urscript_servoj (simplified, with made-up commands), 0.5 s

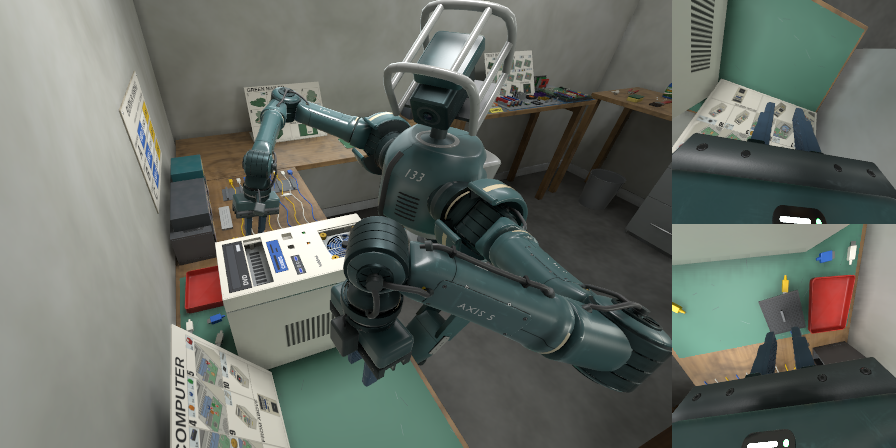R joints 110 36 -108 106 -85 75 -28, 472 -129 185, 18 2 -98, 98 11 18, 22. L joints 127 70 -103 99 106 -110 38, 400 389 326, 0 0 -100, -14 99 0, 27. Torso joints 339. Base. Camera 534 601 759, -30 -74 -60, -93 37 2
right: servoj([1.9201, 0.6290, -1.8897, 1.8533, -1.4867, 1.3065, -0.4862])
right: rq_move(204)
left: servoj([2.2234, 1.2297, -1.7920, 1.7321, 1.8579, -1.9258, 0.6706])
left: rq_move(193)
set_torso([0.339])
set_base([0.000, 0.000, 0.0000])

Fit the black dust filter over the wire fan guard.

right: servoj([1.7374, 0.6800, -2.0088, 1.8676, -1.7695, 1.0950, -0.4837])
left: servoj([2.2234, 1.2301, -1.7921, 1.7330, 1.8574, -1.9259, 0.6709])
set_base([0.000, 0.000, 0.0005])
